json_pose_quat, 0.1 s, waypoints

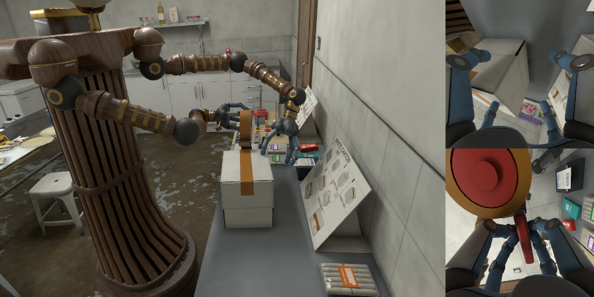R 523 404 1061, 96 28 -1, -25 83 -50, 10, tips 0 -15 174, 29 3 180, 23 15 171, -9 -3 170. L 710 244 943, -17 -52 -84, 38 75 -54, 160, tips 0 90 179, 90 0 179, 0 -90 179, -90 0 179. Base. Camera 1046 -855 1544, -44 79 -43, 89 45 -7
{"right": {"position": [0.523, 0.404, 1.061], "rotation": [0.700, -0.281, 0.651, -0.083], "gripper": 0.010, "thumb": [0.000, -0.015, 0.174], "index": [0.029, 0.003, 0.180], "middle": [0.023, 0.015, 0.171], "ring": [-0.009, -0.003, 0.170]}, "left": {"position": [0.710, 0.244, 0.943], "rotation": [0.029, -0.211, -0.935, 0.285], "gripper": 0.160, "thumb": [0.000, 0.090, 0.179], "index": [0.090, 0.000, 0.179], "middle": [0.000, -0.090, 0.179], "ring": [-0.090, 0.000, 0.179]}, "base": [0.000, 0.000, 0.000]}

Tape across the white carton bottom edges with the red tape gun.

{"right": {"position": [0.517, 0.377, 1.117], "rotation": [0.703, -0.239, 0.670, 0.006], "gripper": 0.001, "thumb": [-0.004, 0.001, 0.164], "index": [-0.015, -0.012, 0.149], "middle": [0.011, -0.015, 0.149], "ring": [0.015, 0.014, 0.149]}, "left": {"position": [0.708, 0.245, 0.940], "rotation": [0.024, -0.216, -0.937, 0.275], "gripper": 0.146, "thumb": [0.000, 0.089, 0.179], "middle": [0.005, -0.079, 0.180]}, "base": [0.000, 0.000, 0.001]}
